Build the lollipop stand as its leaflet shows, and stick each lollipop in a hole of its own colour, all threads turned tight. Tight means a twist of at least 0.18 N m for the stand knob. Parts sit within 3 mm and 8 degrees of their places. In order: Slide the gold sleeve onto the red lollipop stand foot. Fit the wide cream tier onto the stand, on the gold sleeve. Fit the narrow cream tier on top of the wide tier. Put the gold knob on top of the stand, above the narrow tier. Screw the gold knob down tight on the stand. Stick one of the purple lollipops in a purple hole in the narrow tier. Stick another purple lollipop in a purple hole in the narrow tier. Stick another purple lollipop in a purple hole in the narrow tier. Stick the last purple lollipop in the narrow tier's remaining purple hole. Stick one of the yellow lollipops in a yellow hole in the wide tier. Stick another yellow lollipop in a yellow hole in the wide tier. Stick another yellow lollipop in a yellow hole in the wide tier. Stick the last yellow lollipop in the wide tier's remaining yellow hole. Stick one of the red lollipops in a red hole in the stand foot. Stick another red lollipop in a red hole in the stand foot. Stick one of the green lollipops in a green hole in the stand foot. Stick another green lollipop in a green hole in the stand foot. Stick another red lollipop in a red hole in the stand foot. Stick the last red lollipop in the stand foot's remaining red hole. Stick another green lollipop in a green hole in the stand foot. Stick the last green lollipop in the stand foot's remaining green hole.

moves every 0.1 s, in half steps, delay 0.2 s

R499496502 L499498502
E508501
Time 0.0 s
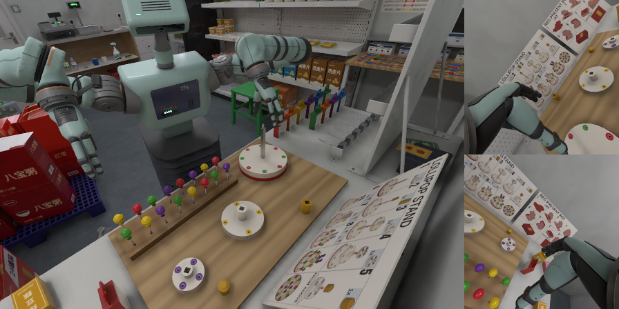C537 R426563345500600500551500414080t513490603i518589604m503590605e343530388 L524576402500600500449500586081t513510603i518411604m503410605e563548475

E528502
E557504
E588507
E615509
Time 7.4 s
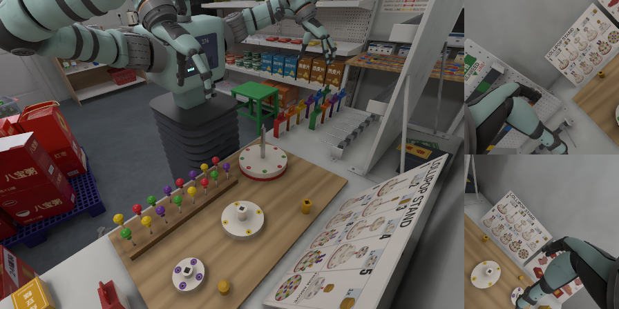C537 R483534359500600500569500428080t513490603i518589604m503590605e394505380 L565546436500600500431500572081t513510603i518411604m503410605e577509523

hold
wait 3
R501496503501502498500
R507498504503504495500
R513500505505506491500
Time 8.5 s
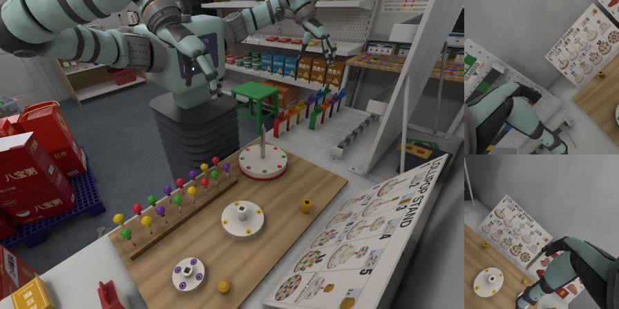C537 R488535359510599506564498423080t513490603i518589604m503590605e395507379 L565546436500600500431500572081t513510603i518411604m503410605e577509523

R544502511522520469500
R548502513527520464500
R551502515534522459500
R553500516540526456500
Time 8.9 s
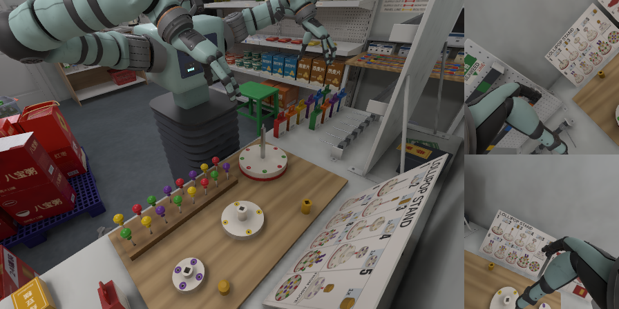C537 R501536362538590521549499413080t513490603i518589604m503590605e398510377 L565546436500600500431500572081t513510603i518411604m503410605e577509523

R553498516546526454500
R552496517553526454500
R549492518561526452500
R546488516571526450500
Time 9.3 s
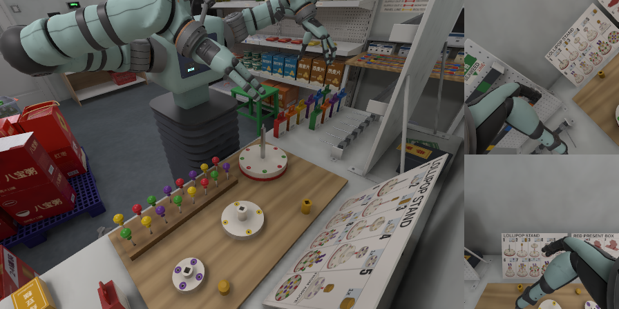C537 R512535365567564537535516408080t513490603i518589604m503590605e401517374 L565546436500600500431500572081t513510603i518411604m503410605e577509523

R540484515581526449500
R532480516591522447500
R525472516601516446500e503558495
R516458516617510441500e504556497
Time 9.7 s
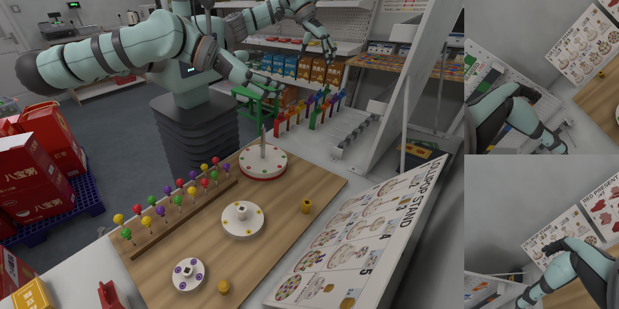C537 R523530369589507544533557425080t513490603i518589604m503590605e403529372 L565546436500600500431500572081t513510603i518411604m503410605e577509523

R505432521634498435500e503558499
R489410517639486431500e506550501
R478404502628482434500
R472412485615484440500
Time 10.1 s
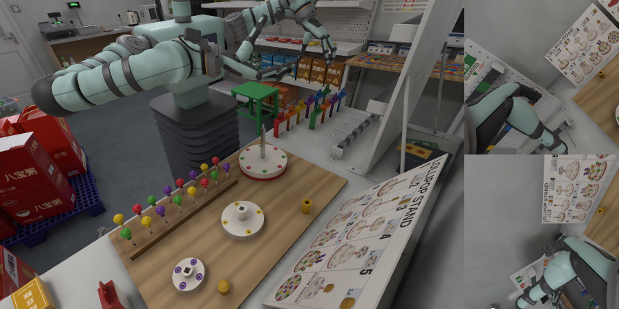C537 R523514371574434512567574498080t513490603i518589604m503590605e404540372 L565546436500600500431500572081t513510603i518411604m503410605e577509523

R472428468608488445500
R473448453605494451500
R477472442606496458500
R484498438607496463500
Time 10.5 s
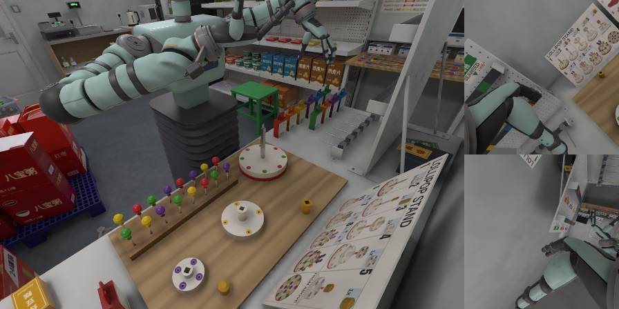C537 R516498359541428444586510550080t513490603i518589604m503590605e406543372 L565546436500600500431500572081t513510603i518411604m503410605e577509523

R493524443606498469500e530524499
R500544454603500475500e533520498
R508560470599500482500e537522500
R512572486595498489500e536522501
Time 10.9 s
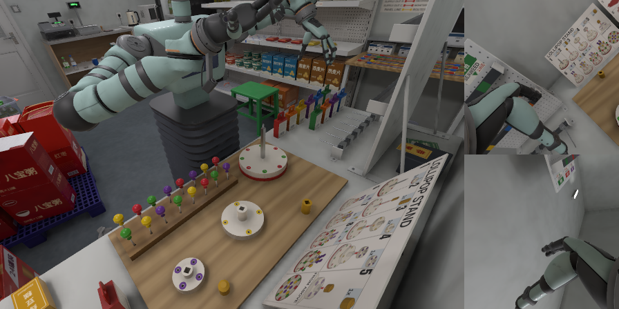C537 R514507345531483406581454535080t513490603i518589604m503590605e412549372 L565547436500600500431500572081t513510603i518411604m503410605e577509523

R515580502591498496500e535520503
R516586516586498502500e535520503
R514586524581500506500
R511588526577502510500
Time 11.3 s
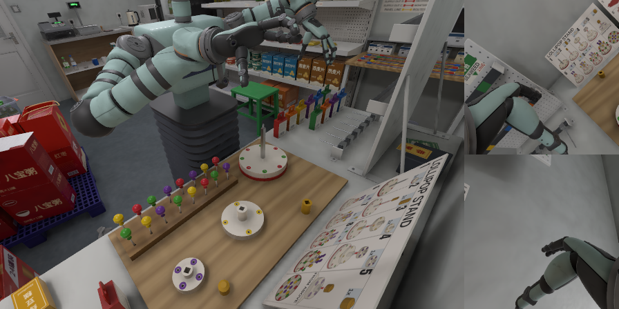C537 R517525345532539414579439503080t513490603i518589604m503590605e419554372 L565546436500600500431500572081t513510603i518411604m503410605e577509523

R508588527573504513500
R503590527569508515500e533524511
R500590525566512516500e534528512
R499588522561514518500e532526513
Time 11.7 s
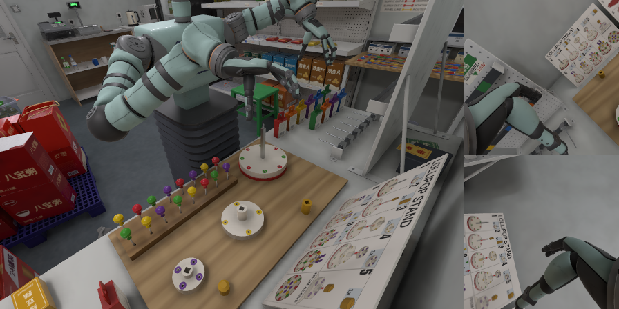C537 R519548351524582447584455468080t513490603i518589604m503590605e425559374 L565546436500600500431500572081t513510603i518411604m503410605e577509523

R497582521554514518500e532524513
R496568520547514519500e527520513
R494558519539512517500e525518512
R496542516527510513500e519514511
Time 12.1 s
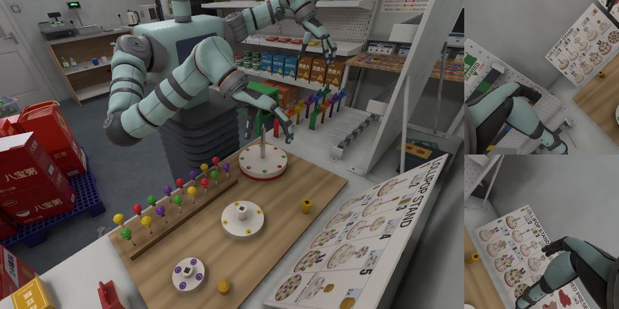C537 R518567357508599485583485446080t513490603i518589604m503590605e431565377 L565546436500600500431500572081t513510603i518411604m503410605e577509523

R496526511518506510500e512508507
R496512507509502505500e507504504
hold
hold
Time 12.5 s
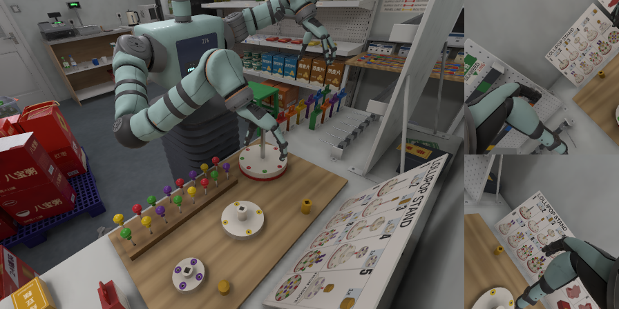C537 R517575360500600500581500441080t513490603i518589604m503590605e434567379 L565546436500600500431500572081t513510603i518411604m503410605e577509523

R499496502500500500500
hold
R501500503t500503501i500497501m500497500 L498498504500498500500
R511508504497498501500t500509501i500491501m500491500 L497500510500492500500
R527522506494494503500t500512501i500489501m500488500 L496502520500484500500
R542544507486486508500t500512500i500488500m500488500 L496506532500476500500
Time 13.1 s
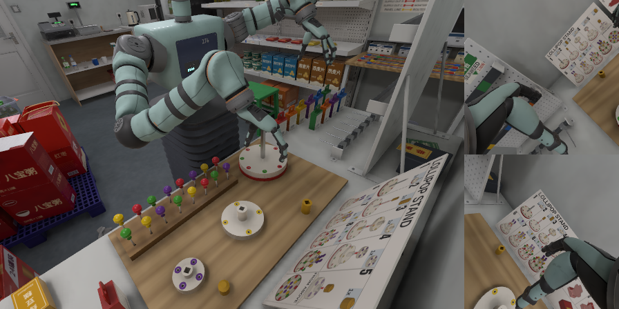C537 R519576360500600499581500441080t513493604i518585605m503586605e435567379 L565547437500600500429500570081t513510603i518411604m503410605e577509523

R551562507483480511500t500511500i500489500m500488500 L496508541500468500500
R551566507478478511500t500503500i500498500m500498500 L494508544500464500500
R546566507475478512500t501516499i500490499m500494499 L492508544502464501500
R544564508476476510500t500504500i500496500m500496500 L493508542502466501500
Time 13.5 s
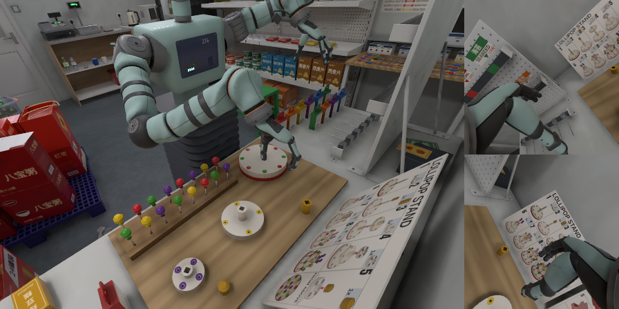C537 R529589361492599487588500453054t513506605i518572606m503573605e442570383 L564549445500600499415500552081t513510603i518411604m503410605e576505526

R541562509475476509500t500510500i500495500 L493508537501468498500
R539562508473476508500t499497500i500501500 L493504528501476498500
R542564507474476506500 L496502520502484501500
R544570506475476504500
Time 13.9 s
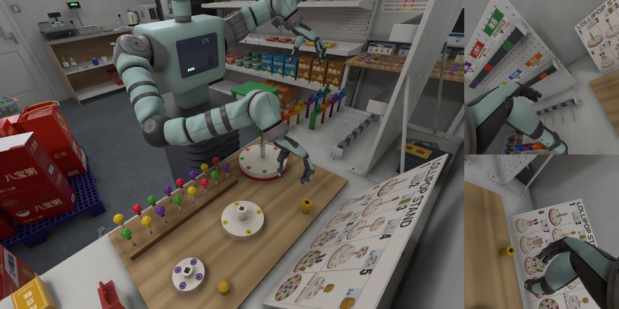C537 R539603362489594467595501469042t513514605i518568605m504569605e449573387 L563551453500600499405501531081t513510603i518411604m503410605e574501528

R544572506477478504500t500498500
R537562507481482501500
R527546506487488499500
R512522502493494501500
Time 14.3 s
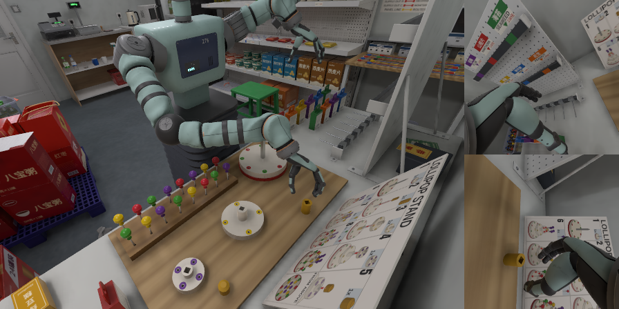C537 R549619363492586450599500485046t512510604i518569605m504569605e456575393 L564552454500600500404500528081t513510603i518411604m503410605e574500528

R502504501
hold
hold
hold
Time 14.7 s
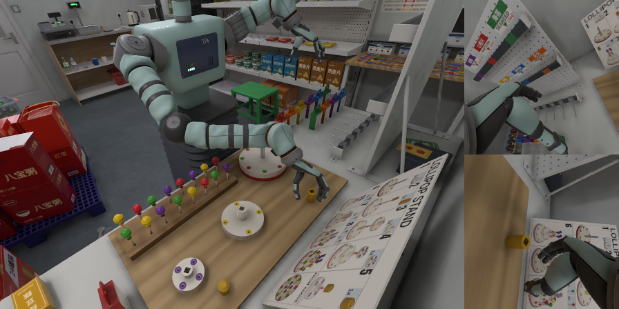C537 R551622363493585447599501487046t512510605i518569605m504569605e458575395 L563552454500600500404500528081t513510603i518411604m503410605e574500528

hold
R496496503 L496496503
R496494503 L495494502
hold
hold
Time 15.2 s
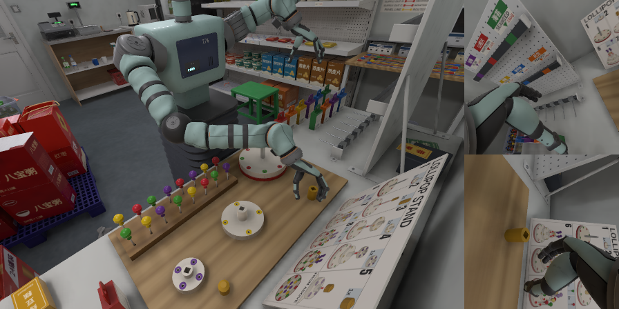C537 R551622363493585447599500487046t512510605i518569605m504569605e458576394 L563551454500600500404500528081t513510603i518411604m503410605e574500528

R498496504500498500500
R506494515500494500500
R514490528501486498500
R521492541501476498500
